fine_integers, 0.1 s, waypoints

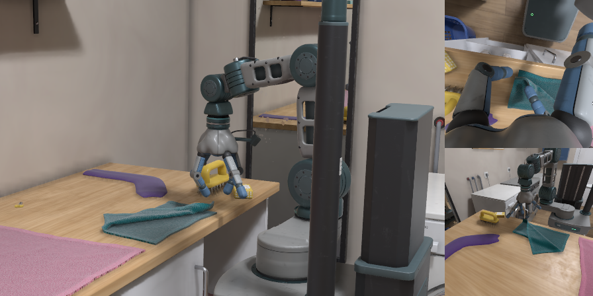R 338 -238 65, 0 0 -100, 58 82 0, 41, tips 0 -30 157, 124 0 138, 0 30 157, -124 0 138. Camera -420 1443 515, 40 -90 -18, -91 -41 2
33783,-23752,6519,9516,29934,12,4052,0,-2969,15746,12444,0,13774,0,2983,15721,-12443,0,13775

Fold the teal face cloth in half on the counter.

35856,-22258,8612,9554,29982,-12,4088,0,-2984,15743,12384,0,13862,0,3024,15698,-12384,0,13861
